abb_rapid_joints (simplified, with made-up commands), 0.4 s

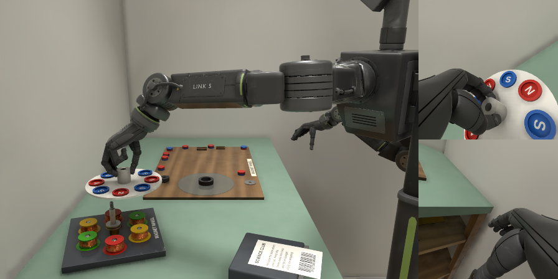R joints -10 12 -7 135 12 -71 23, 430 -146 13, 20 29 -93, 98 -5 20, 81, tips 13 -10 103, 18 89 104, 3 90 105, -11 90 102, -24 88 86. L joints 77 115 -83 90 71 -56 44, 287 724 148, 0 -1 -100, -51 -86 0, 21, tips 12 -24 104, 20 -56 105, 5 -57 105, -8 -36 47, -18 -35 43. Torso joints 714. Base. Camera -411 1044 430, 75 -61 -27, -63 -77 -1
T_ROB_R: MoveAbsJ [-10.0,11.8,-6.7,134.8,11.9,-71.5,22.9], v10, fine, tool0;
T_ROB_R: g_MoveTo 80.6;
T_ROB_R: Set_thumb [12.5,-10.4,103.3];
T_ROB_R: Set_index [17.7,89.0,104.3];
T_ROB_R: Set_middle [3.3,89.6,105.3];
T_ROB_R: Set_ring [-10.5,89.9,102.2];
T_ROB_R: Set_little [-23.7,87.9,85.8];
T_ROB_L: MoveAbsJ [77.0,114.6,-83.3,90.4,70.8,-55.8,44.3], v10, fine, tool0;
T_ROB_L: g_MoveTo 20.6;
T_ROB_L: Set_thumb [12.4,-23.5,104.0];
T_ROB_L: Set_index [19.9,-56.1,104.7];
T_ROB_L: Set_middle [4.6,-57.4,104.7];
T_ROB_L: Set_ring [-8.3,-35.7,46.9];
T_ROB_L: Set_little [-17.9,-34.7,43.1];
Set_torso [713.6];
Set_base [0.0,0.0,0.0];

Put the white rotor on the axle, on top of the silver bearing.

T_ROB_R: MoveAbsJ [-10.0,11.9,-6.7,134.8,12.0,-71.4,22.9], v10, fine, tool0;
T_ROB_L: MoveAbsJ [76.2,112.5,-86.2,80.1,72.6,-52.1,42.6], v150, fine, tool0;
T_ROB_L: g_MoveTo 6.0;
T_ROB_L: Set_thumb [15.5,-50.6,92.9];
T_ROB_L: Set_index [18.0,-42.4,99.8];
T_ROB_L: Set_middle [4.4,-43.4,98.7];
T_ROB_L: Set_ring [-8.4,-35.2,47.2];
T_ROB_L: Set_little [-17.6,-34.7,43.2];
